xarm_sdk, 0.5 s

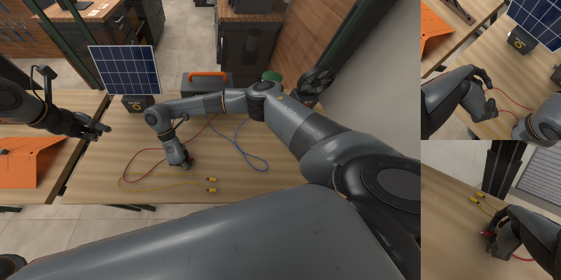R 366 14 2, 0 -35 -94, -99 15 -5, 0, tips 16 36 107, 25 57 109, 6 45 64, -14 43 57. L 451 234 174, -10 -72 -68, -47 -57 67, 11, tips 17 -27 108, 26 -66 109, 6 -44 75, -13 -40 67. Base. Head -14 58. Camera 117 -16 548, 51 -13 -85, -24 -97 0
right.set_servo_cartesian([366.1, 14.5, 1.7, -176.8, -20.0, -99.9])
right.set_gripper_position(0)
right.move_thumb(15.7, 35.7, 107.1)
right.move_index(24.9, 57.5, 109.4)
right.move_middle(5.6, 44.8, 63.9)
right.move_ring(-13.6, 43.1, 57.0)
left.set_servo_cartesian([450.8, 233.9, 173.9, 135.5, -16.5, -24.3])
left.set_gripper_position(96)
left.move_thumb(17.3, -27.4, 107.5)
left.move_index(25.7, -65.8, 108.6)
left.move_middle(5.6, -43.7, 74.6)
left.move_ring(-13.1, -40.2, 66.6)
base.move(0.0, 0.0, 0.0)
head.move(-14.0, 58.3)

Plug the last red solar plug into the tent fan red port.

right.set_servo_cartesian([366.1, 13.6, 0.6, -176.7, -20.0, -100.0])
right.set_gripper_position(78)
right.move_thumb(16.7, 26.9, 108.1)
right.move_index(26.1, 67.4, 109.3)
right.move_middle(5.6, 43.8, 66.9)
right.move_ring(-13.6, 42.1, 60.0)
left.set_servo_cartesian([451.0, 233.8, 174.0, 135.4, -16.4, -24.2])
left.set_gripper_position(93)
left.move_thumb(16.8, -27.2, 107.5)
left.move_index(25.4, -66.0, 108.6)
left.move_middle(5.6, -43.7, 74.7)
left.move_ring(-13.1, -40.2, 66.7)
